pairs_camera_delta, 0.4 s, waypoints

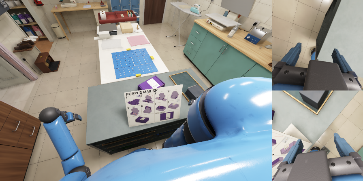R 420 108 690, 21 23 95, 90 33 -28, 94. L -430 209 681, -10 42 90, 91 -33 25, 94. Base. Camera 817, 0 -60 -80

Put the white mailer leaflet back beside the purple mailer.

done
